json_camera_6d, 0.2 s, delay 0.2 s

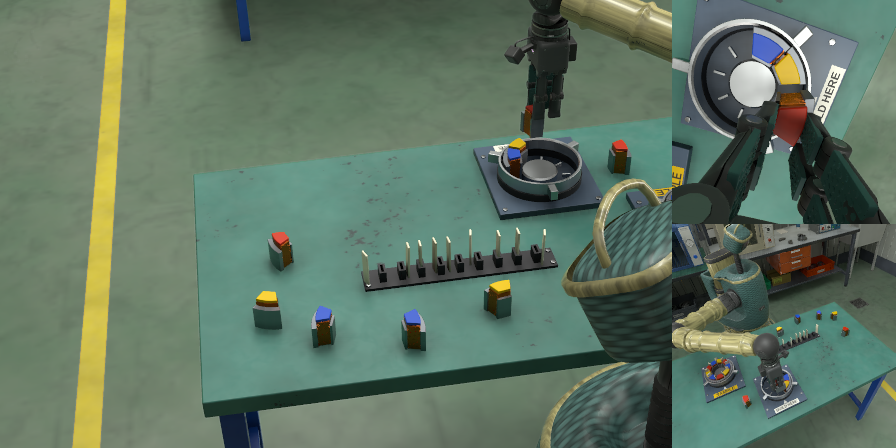R 384 -220 2030, 5 79 61, -14 -60 79, 23. Base. Camera 1234, -6 -79 -61
{"arm": {"position": [0.384, -0.220, 2.030], "rotation": [-0.989, 0.127, -0.080, -0.141, -0.600, 0.787], "gripper": 0.023}, "base": [0.000, 0.000, 0.000]}

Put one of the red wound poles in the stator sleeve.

{"arm": {"position": [0.387, -0.220, 2.030], "rotation": [-0.989, 0.127, -0.072, -0.135, -0.602, 0.787], "gripper": 0.000}, "base": [0.000, 0.000, 0.000]}
